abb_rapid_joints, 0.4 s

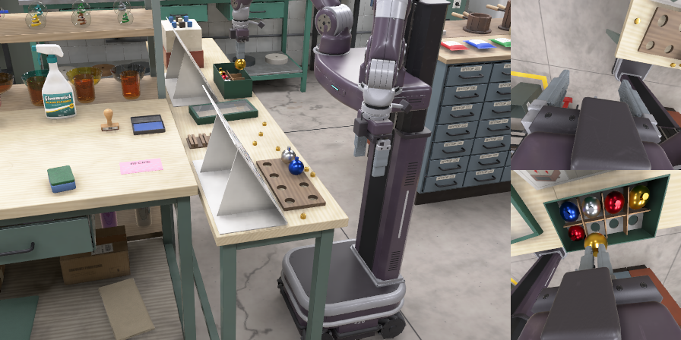R joints 61 41 26 68 -1 45 -61, 290 -614 159, 0 -1 -100, 1 -100 1, 11. L joints 60 15 25 104 0 36 -60, 239 497 226, 0 0 -100, 0 -100 0, 94. Torso joints 795. Base. Camera 827 1525 841, -24 -84 -49, -96 26 2
T_ROB_R: MoveAbsJ [61.4,40.8,26.1,67.8,-0.8,44.7,-61.1], vmax, fine, tool0;
T_ROB_R: g_MoveTo 11.3;
T_ROB_L: MoveAbsJ [60.1,15.2,25.3,103.8,0.0,35.7,-60.0], vmax, fine, tool0;
T_ROB_L: g_MoveTo 94.0;
Set_torso [795.0];
Set_base [0.0,0.0,0.0];

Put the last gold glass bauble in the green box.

T_ROB_R: MoveAbsJ [61.6,47.6,27.5,64.6,-0.9,39.8,-61.2], vmax, fine, tool0;
T_ROB_R: g_MoveTo 9.8;
